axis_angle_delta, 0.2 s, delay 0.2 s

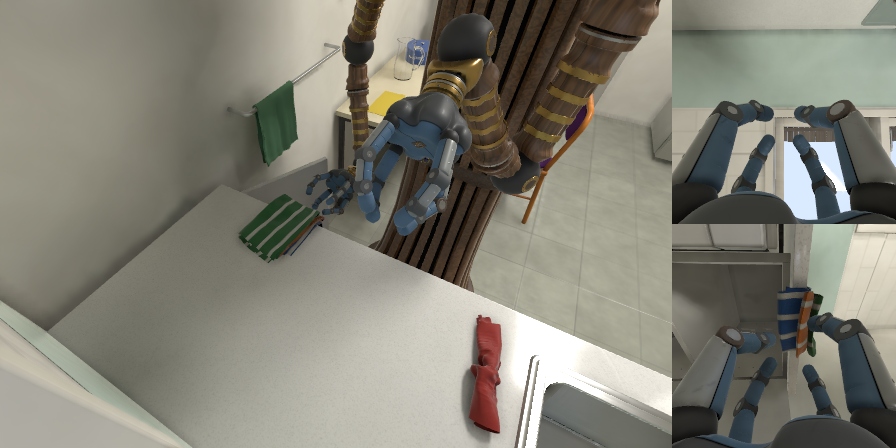R 298 -306 858, 100 5 3, 1 -71 71, 68, tips 0 -30 179, 59 0 185, 0 58 184, -29 0 179. L 632 109 1359, 86 12 -50, -45 65 -61, 48, tips 0 34 179, 34 0 179, 0 -34 179, -33 0 179. Camera 936 250 1701, -53 -40 -75, -61 79 0

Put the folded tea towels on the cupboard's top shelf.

right gripper: 9.6; thumb: 0.0 0.0 0.0; index: 3.0 0.1 -0.2; middle: 0.0 3.0 -0.1; ring: 0.0 0.0 0.0
left position: 0.0 0.0 0.0; gripper: 4.8; thumb: 0.0 0.0 0.0; index: 0.0 0.0 0.0; middle: 0.0 -0.1 0.0; ring: -0.1 0.0 0.0
